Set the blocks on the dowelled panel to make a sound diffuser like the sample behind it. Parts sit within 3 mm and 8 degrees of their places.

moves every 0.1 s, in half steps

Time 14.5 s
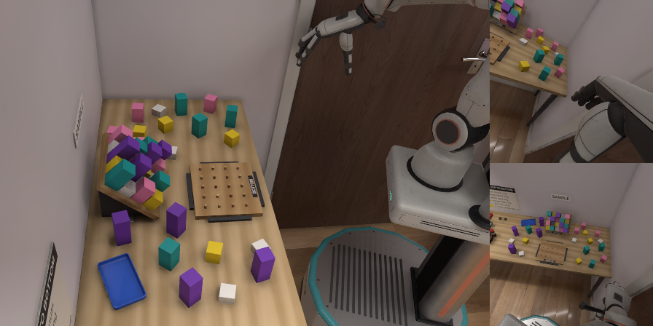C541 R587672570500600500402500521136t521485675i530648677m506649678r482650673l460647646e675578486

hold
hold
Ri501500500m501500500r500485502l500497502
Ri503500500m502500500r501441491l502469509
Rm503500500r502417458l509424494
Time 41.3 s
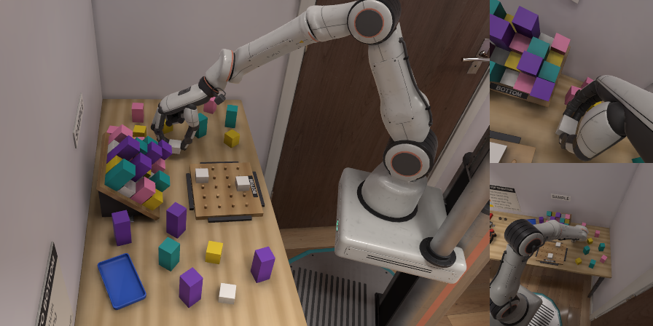C541 R474712500496598483400497505030t521540676i534591678m509591677r486560580l469560573e583592478

R580462465499492498500
R588474457499490498500
R590484448499490498500
R586490441498490499500
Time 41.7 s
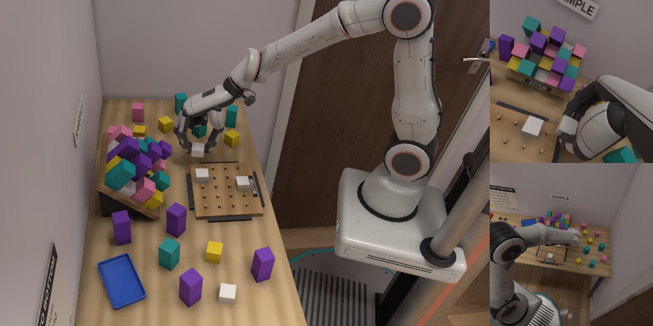C541 R492707490497599483400496499030t521540676i534591678m509591677r486560580l469560573e598583471

R582492433497488497500
R576492427497488497500
R569492422499488496500
R563496418499488496500
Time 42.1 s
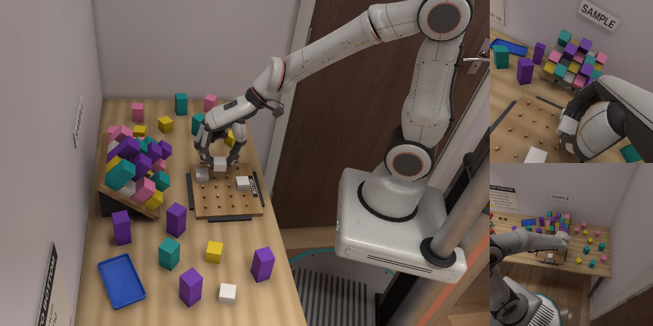C541 R508705474499599483400497490030t521540676i534591678m509591677r486560580l469560573e613579463

R553500418497490497500
R543506425497490497500
R529514445
R515522469498496499500
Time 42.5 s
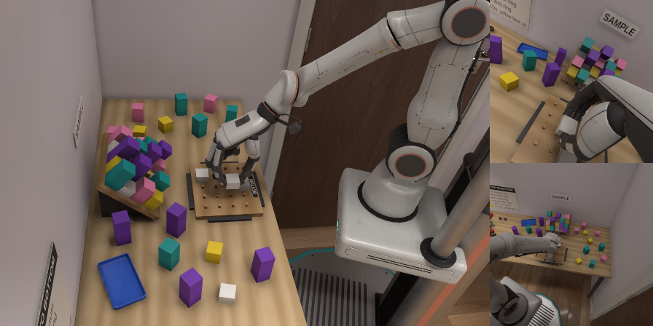C541 R516707460501598483401498485030t521540676i534591678m509591677r486560580l469560573e621578458

R507518488
hold
hold
R500498500
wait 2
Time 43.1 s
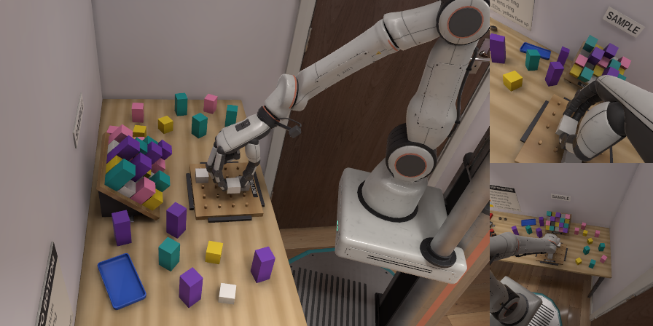C541 R516709459501598482401498485030t521540676i534591678m509591677r486560580l469560573e620578459

R500514500
R500526500
R500526500
R500518500t503525493i498488497m500489496r500501500
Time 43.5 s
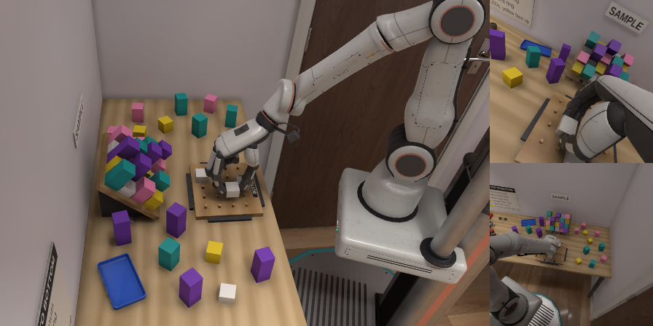C541 R516713459502598482401499484030t521540676i534591678m509591677r486560580l469560573e616578460

R502514499t501508498i499496499m500496499
R502512501t500499500i500501500m500501500r500499500
R502510501r500499500
Rt500501500
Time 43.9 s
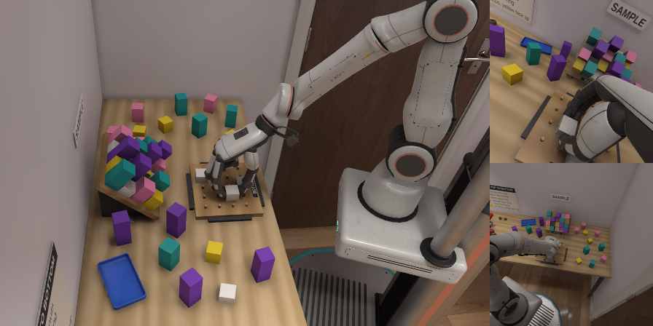C541 R516716459501598482401499485034t521537676i534592678m509593678r486560580l469560573e613578461

Ri500499500m500499500
R502498499
Rt500499500i500502500m500502500
Rt500497499i500504499m500504499
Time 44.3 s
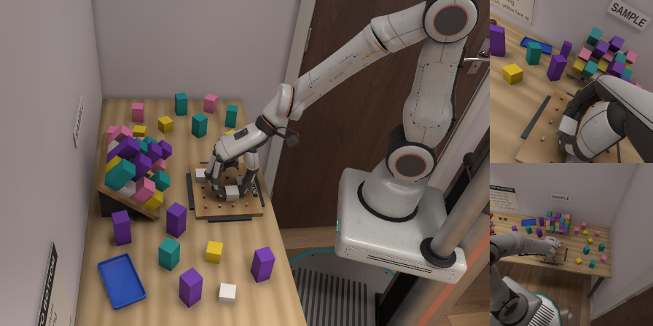C541 R516716459501598482401498485035t521537676i534593678m509593678r486559580l469560573e614578461

hold
hold
R500496500t500495500i500504500m500503500r500499502l500499502
R502476499t500494501i500504501m500503501r500499505l501497504
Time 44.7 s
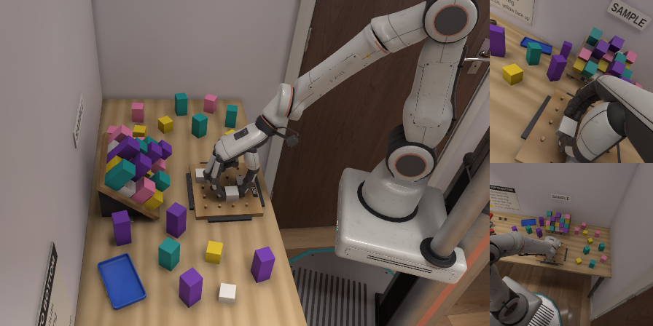C541 R516716459501598482401498485041t521535675i534597677m509597677r486559580l469559573e614578461

R501458498500498500500r500499505l501497508
R502454483502490499500t501500501r500499509l500499505
R501462465504482501500m500501500l500500504
R501476446507474502500t500502500r500499506l501500502
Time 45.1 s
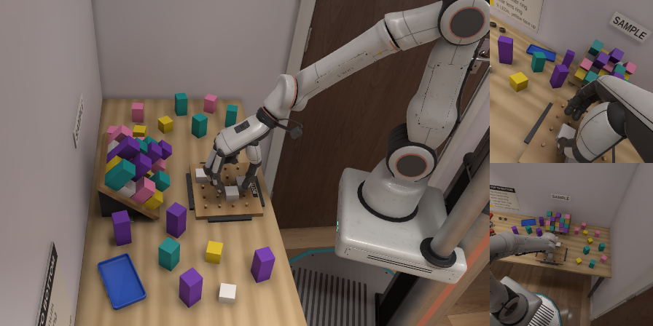C541 R516707455502599483403498478047t521531676i534600678m509600678r486557590l469557580e621578458

R499486432507468502500r500500503l501500502
R500496428507466502500t500501500r500500502l501500502
R502500427505464505500
R502502427505464505500r500500501l500499502
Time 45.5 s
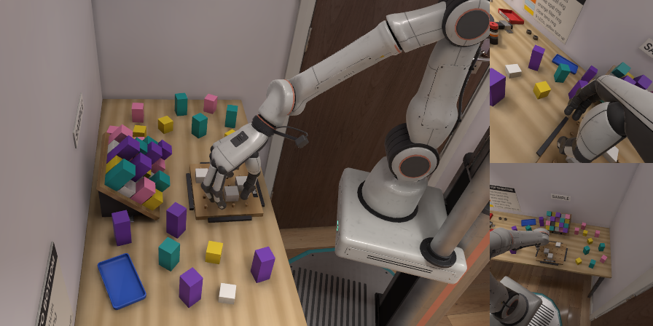C541 R516706440503600491411498454047t521533676i534600678m509600678r486557593l470557583e620578458

R502504427505464505500
R502504427506464507500l501499501
R500504430504466507500
R502504427504464507500
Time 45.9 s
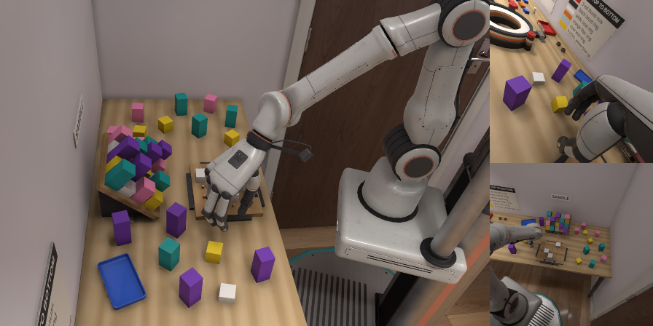C541 R516707425501600497427499432046t521533676i534600678m509600678r486557594l470555584e616578456

R502504427502464508500
R504502427502464508500
R505502431502466508500
R503504431503466510500
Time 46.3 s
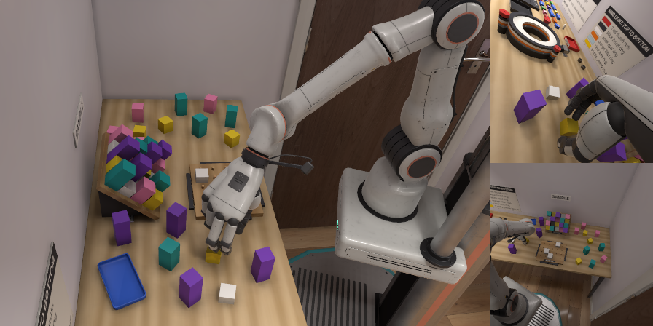C541 R516708409495600501448499415046t521533676i534600678m509600678r486557594l470555584e611579454

R502504429501464510500
R503504431500464508500
R503504431500466508500
R503508433499466511500
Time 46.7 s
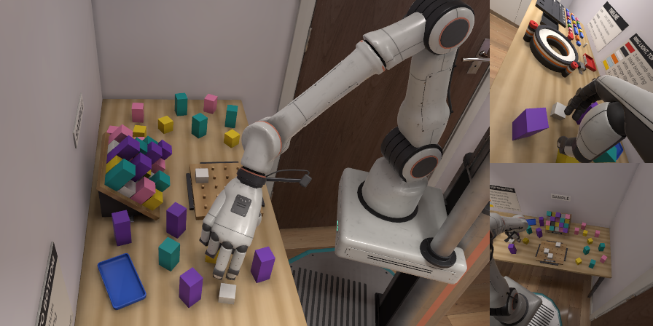C541 R516709393488599502473499404046t521533676i534600678m509600678r486557594l470555584e604580450

R503512439498470509500
R501518456498478507500
R501520473497486505500
R501512489499492502500
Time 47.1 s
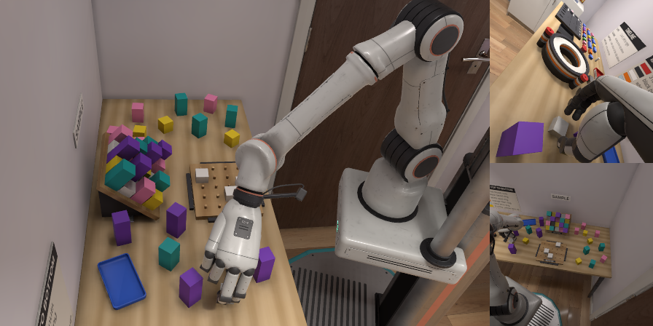C541 R516713383483598500491498400046t521533676i534600678m509600678r486557594l470555584e598583446

R501502498498498501500
hold
hold
hold
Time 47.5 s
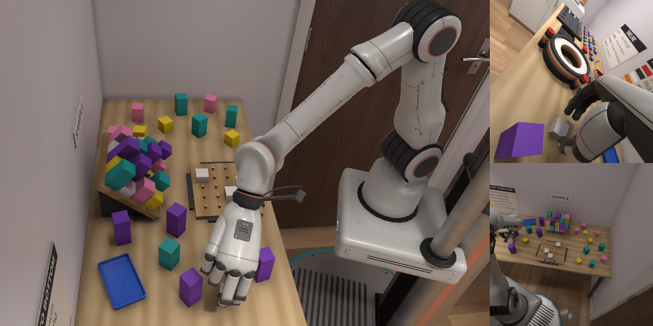C541 R516713382482598499492497400046t521533676i534600678m509600678r486557594l470555584e598583446

hold
R501500502
R501500504
hold
hold
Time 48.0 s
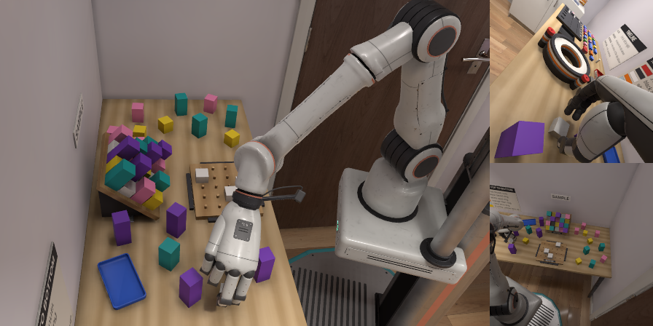C541 R516713382482598499492497400046t521533676i534600678m509600678r486557594l470555584e598583446

hold
R502512499
R503524497
R503528497
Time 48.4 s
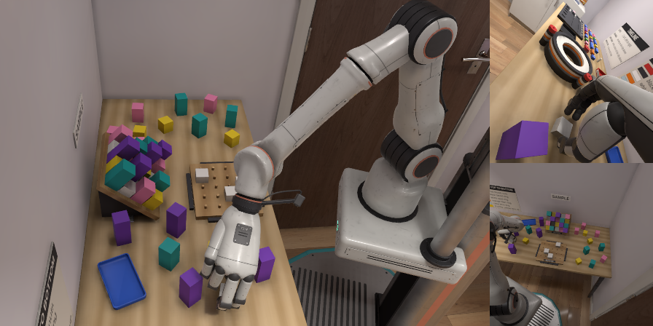C541 R516717382483598499491497400046t521533676i534600678m509600678r486557594l470555584e596584445

R502522499t500502500i500497500m500498500
R502516501t500504500i500495500m500495500
R501508502t500504500i500494500
Rt500504500i500494500m500495500
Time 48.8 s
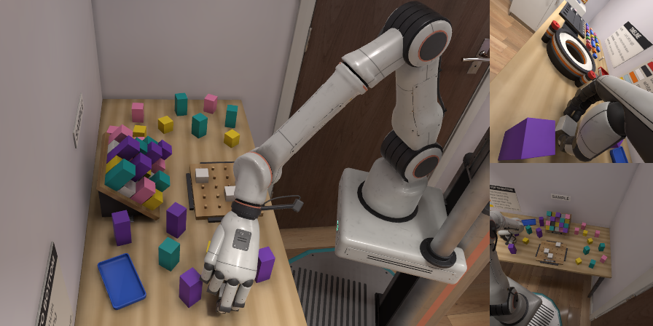C541 R516720382483598499491497400037t521537676i534594678m509596678r486557594l470555584e593585444

Rt500504500i500494500m500495500
Rt500504500i500494500m500495500
Rt500499500i500498500m499500500
Rt501512497i499494498m500496498r500500498l500500499
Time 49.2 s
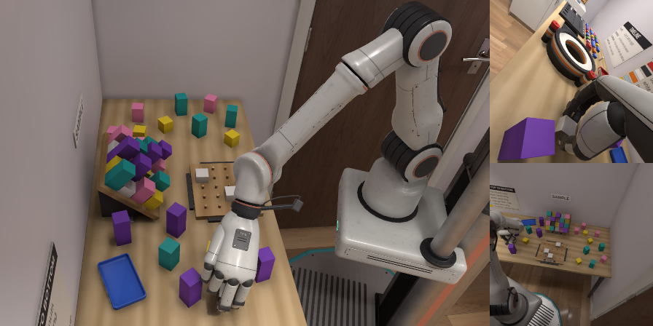C541 R516720382482598499491497400034t521537677i534591679m509593678r486557594l470555584e593585444

Rt502525493i498489496m500490496r500500496l500500496
Rt503534489i497484495m500485494r500500496l501500496
R502496501r500500496l501501496
R502490501i497483494m499485494r500500496l501501496
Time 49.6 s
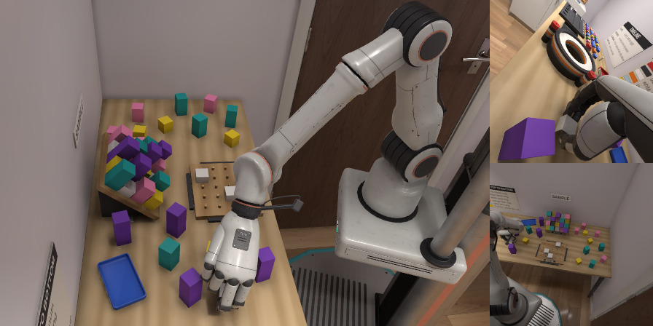C541 R516720382482598499491497400030t521540676i533591678m509592677r486557589l470556579e593585444

R502472506r500500496
R500454515500498500500r500501496l500501497
R496446540500496500500t504533490i498483495r500501496l500501497
R493452568499494498500
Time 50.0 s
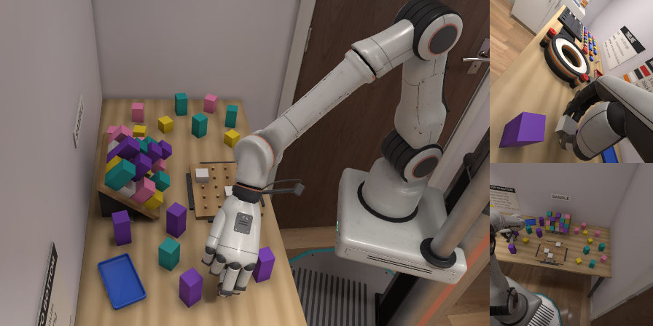C541 R516711387482598498494497400030t521540676i534590678m509591677r487558584l470557575e599582447

R490464589499492498500r499501496l500501497
R489474602501490498500
R490484606501490498500
R488488606501490498500r500502499l500501499
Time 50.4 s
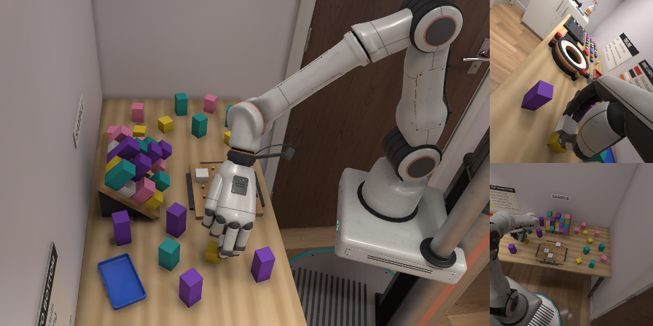C541 R514706409482598496501496400030t521540676i534591678m509591677r486558580l469558573e601581453

R488490606503490497500
R488490606503490497500
R488490606504490499500r499502499
R488492606502490499500
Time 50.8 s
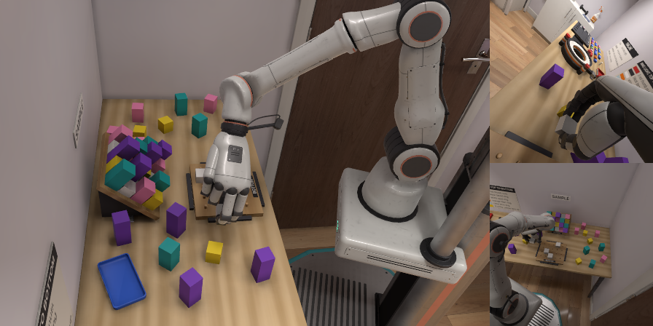C541 R511703431483598495509496400030t521540676i534591678m509592677r486561580l469559572e599582459

R489502600501490498500
R490512589503492497500
R495524559503494497500
R498528532
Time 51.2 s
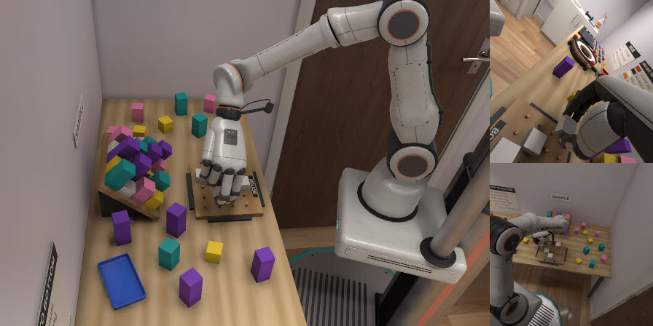C541 R509707447484599494514496401030t521540676i534591678m509591677r485561579l469559572e592585464

R501518512
hold
R502498501
hold
R502500499
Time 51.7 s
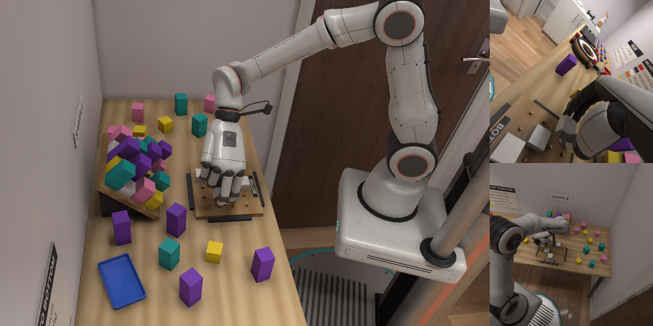C541 R509708448485599495514497401030t521540676i534591678m509591677r485561579l469559572e591585465

R504504499501500502500
R504510499
R504522499
R504534499t502525493i498487496m499489496
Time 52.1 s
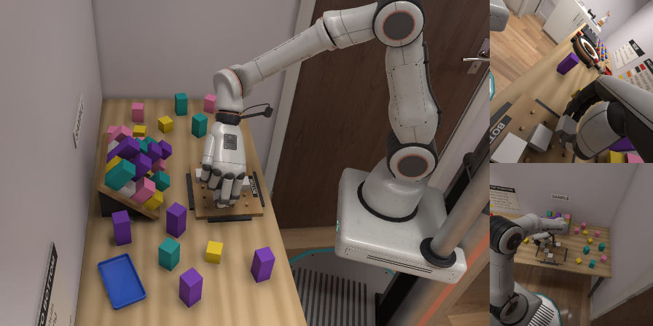C541 R509711448484599495514497401030t521540676i534591678m509591677r485561579l469559572e590586465

R502530499t501508498i499496499m500496499
R502518501t500499500i500501500m500501500
Rt500499500i500501500m500501500
Ri500501500m500501500
